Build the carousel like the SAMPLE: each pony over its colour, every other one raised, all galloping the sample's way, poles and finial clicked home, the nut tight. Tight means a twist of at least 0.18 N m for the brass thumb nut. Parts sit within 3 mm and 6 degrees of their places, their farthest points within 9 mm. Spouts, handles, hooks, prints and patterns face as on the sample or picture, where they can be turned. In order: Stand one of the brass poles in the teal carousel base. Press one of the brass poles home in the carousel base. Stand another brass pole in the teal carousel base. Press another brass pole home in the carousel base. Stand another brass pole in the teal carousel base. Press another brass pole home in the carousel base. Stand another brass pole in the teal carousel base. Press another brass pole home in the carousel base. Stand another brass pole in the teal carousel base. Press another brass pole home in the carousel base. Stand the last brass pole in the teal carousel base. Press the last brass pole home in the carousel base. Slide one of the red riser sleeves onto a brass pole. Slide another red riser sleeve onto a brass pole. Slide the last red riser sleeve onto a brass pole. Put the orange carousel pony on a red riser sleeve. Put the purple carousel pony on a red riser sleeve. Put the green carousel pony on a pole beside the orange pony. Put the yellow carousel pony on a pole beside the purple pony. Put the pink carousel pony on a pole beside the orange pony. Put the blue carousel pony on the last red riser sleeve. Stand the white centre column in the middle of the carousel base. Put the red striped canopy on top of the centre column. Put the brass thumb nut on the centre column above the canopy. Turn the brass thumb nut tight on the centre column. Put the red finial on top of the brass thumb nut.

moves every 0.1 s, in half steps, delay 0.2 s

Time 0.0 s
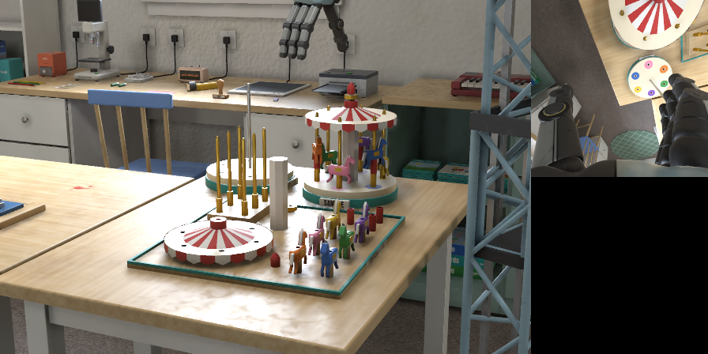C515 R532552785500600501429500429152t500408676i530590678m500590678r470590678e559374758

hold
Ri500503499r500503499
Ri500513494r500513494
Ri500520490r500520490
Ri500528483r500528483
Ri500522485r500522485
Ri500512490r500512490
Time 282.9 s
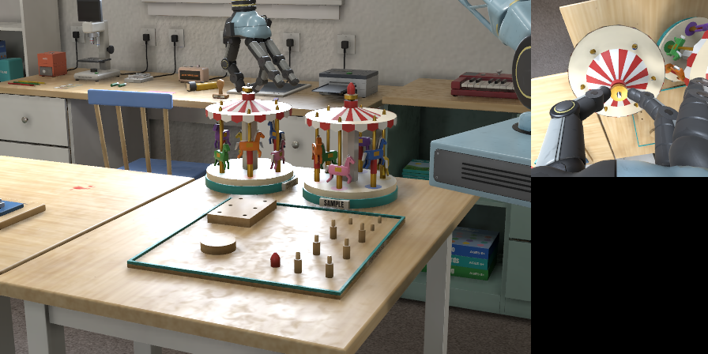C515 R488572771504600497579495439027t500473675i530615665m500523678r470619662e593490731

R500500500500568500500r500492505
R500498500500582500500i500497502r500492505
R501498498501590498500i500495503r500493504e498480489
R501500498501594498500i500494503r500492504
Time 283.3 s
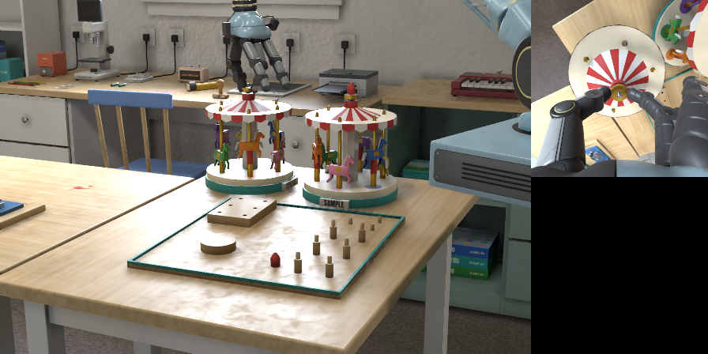C515 R488572771503600496556495417026t500474675i530609669m500523678r470610668e593488729

R500500500500594500500
R500498500500594500500i500496502r500494503
R501500498500594500500i500495503r500494503
R501500498500594500500e497474480
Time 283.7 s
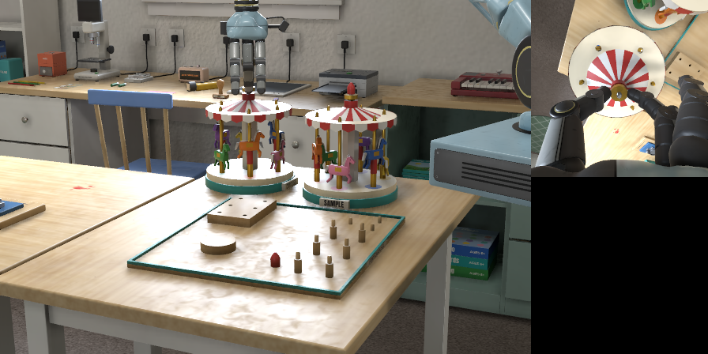C515 R488572770500600496494496400026t500474675i530603673m500523678r470601673e592483726

R501500498500594500500
R500500500500594500500
R500498500500594500500
R500498500500594500500e488476476
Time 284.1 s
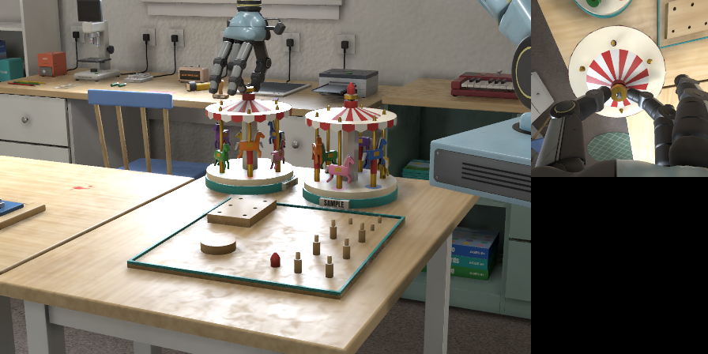C515 R488572770497600496434495425025t500474675i530598675m500522677r470595676e591478722

R500500500500594500500
R500500500501594498500
R500500500501594498500
R498500499500594500500
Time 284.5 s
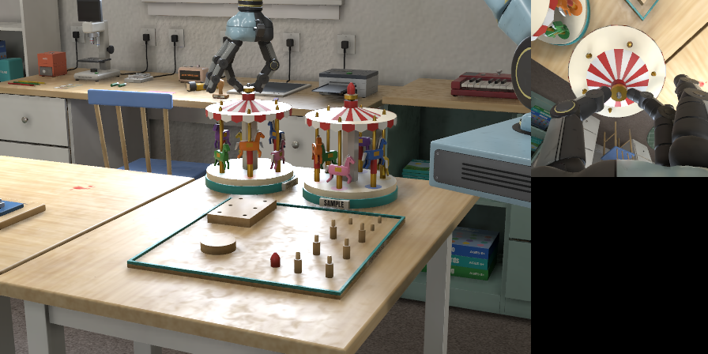C515 R488572770495600499402495483025t500474675i530598676m500522677r470595676e589472717

R500500500500594500500e482482474
R500500500500594500500
R500500500501594498500
R500500500501594498500
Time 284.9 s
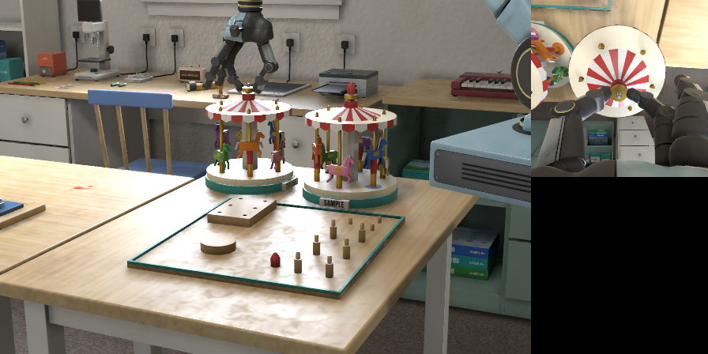C515 R488572770495600502412495548025t500474675i530598676m500522677r470595676e584468711

R500500500500594500500
R500500500500594500500e475494477
R501500498501594498500
R500500500501594498500
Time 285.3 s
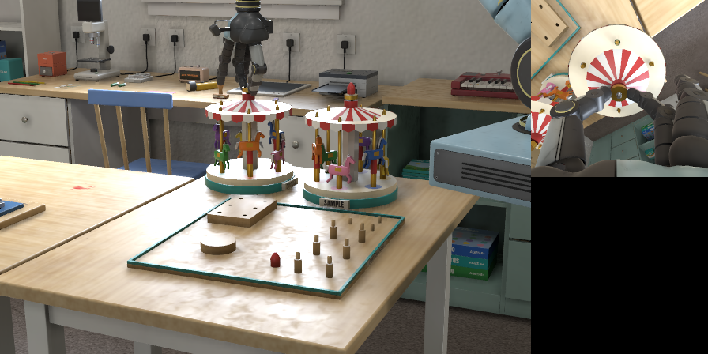C515 R488572771498600504461495592025t500474675i530598676m500522677r470595676e579465705

R500500500500594500500
R500500500500594500500
R500500500501596498500
R500500497501596498500e475508484
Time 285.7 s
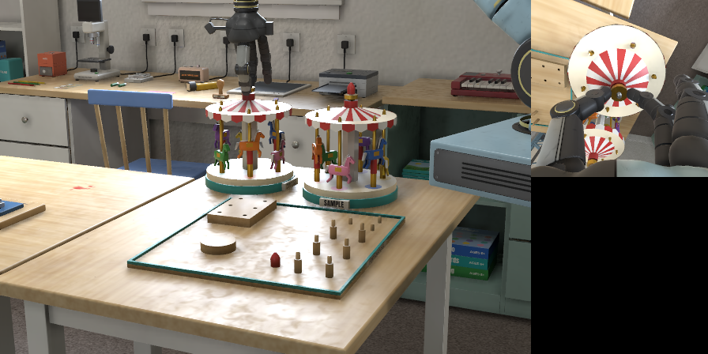C515 R488572771501600505526495596025t500474675i530598676m500522677r470595676e573465700

R501500498501592498500
R500500500500586500500t500507498m500488496
R500500500500572500500t500502499m500497499
R500500500500556500500t500499500m500501500
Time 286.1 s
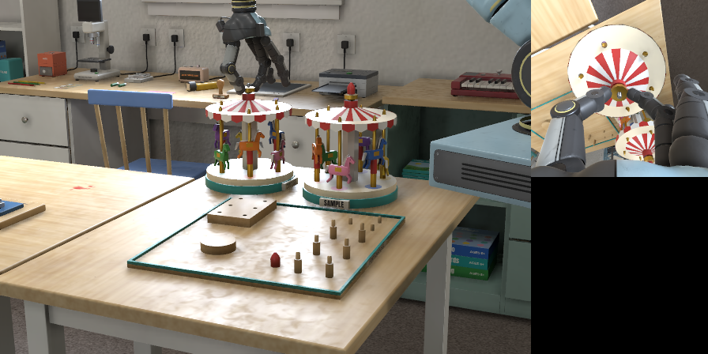C515 R488572771504600503581495559025t500474675i530598676m500522677r470595676e568466696

R500500500500538500500t500499500
R500500500500520500500t500499500
R500500500500500500500t500498500m500501500
R501500498500480500500t500497500m500502500
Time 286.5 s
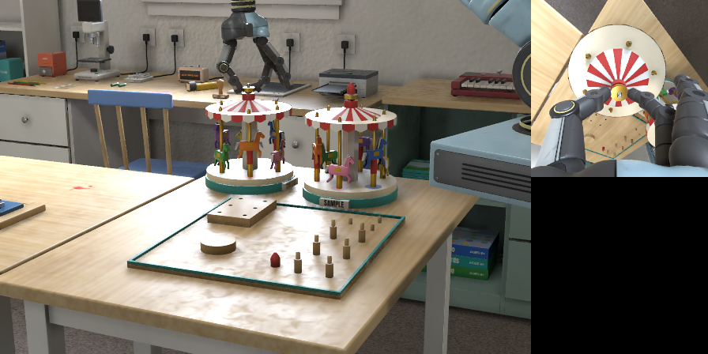C515 R488572771504600501598496521028t500473675i530598676m500524678r470595676e564467694

R501500498500456500500t500497500
R502500501500436500500t500499500
R500498503500418500500i500511494m500502500r500512494
R500498500500408500500t500499500i500519488r500518490
